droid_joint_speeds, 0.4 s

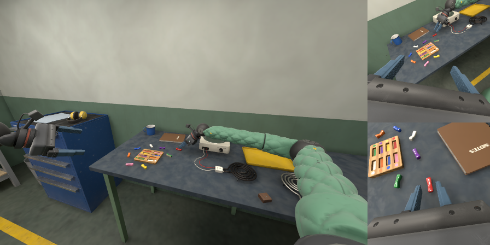R joints 72 71 -74 103 -87 44 -13, 842 -426 900, 55 46 -70, 64 -77 0, 34. L joints 52 38 -26 118 87 -73 144, 736 106 1124, 31 -83 -46, -91 -12 -40, 110. Torso joints 566. Camera 143 -48 1366, 82 -46 -34, -49 -87 0

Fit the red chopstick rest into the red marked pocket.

[-0.01, -0.05, -0.01, -0.04, -0.03, 0.00, 0.00, 0.69, 0.00, 0.00, 0.00, 0.00, 0.00, 0.00, 0.00, 0.00, 0.000]
